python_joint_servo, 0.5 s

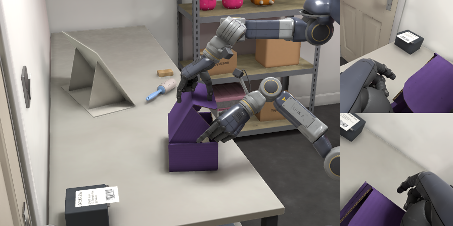R joints 4 92 -76 74 53 -91 69, 577 36 226, 0 0 -100, 100 -6 0, 55, tips 15 -1 124, 15 94 125, 6 43 74, -10 40 66, -22 39 60. L joints 19 24 -52 110 -24 -84 108, 554 103 136, 66 -39 -64, -51 -86 0, 58, tips 15 3 125, 15 -96 126, 6 -44 74, -10 -41 66, -21 -39 60. Torso joints 556. Base. Camera 818 1370 792, -11 -90 -41, -99 13 -3
right.servo_j([0.078, 1.607, -1.333, 1.298, 0.923, -1.590, 1.196])
right.gripper.move(0.055)
right.move_thumb(0.015, -0.001, 0.124)
right.move_index(0.015, 0.094, 0.125)
right.move_middle(0.006, 0.043, 0.074)
right.move_ring(-0.010, 0.040, 0.066)
right.move_little(-0.022, 0.039, 0.060)
left.servo_j([0.325, 0.416, -0.900, 1.926, -0.425, -1.466, 1.883])
left.gripper.move(0.058)
left.move_thumb(0.015, 0.003, 0.125)
left.move_index(0.015, -0.096, 0.126)
left.move_middle(0.006, -0.044, 0.074)
left.move_ring(-0.010, -0.041, 0.066)
left.move_little(-0.021, -0.039, 0.060)
torso.move(0.556)
base.move(0.000, 0.000, 0.000)

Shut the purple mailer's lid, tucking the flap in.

right.servo_j([0.078, 1.607, -1.334, 1.300, 0.921, -1.590, 1.198])
right.move_thumb(0.015, -0.002, 0.124)
right.move_index(0.015, 0.095, 0.125)
right.move_middle(0.006, 0.044, 0.073)
right.move_little(-0.021, 0.039, 0.060)
left.servo_j([0.436, 0.358, -0.871, 2.092, -0.323, -1.465, 1.699])
left.gripper.move(0.059)
left.move_index(0.015, -0.097, 0.126)
left.move_middle(0.006, -0.044, 0.073)
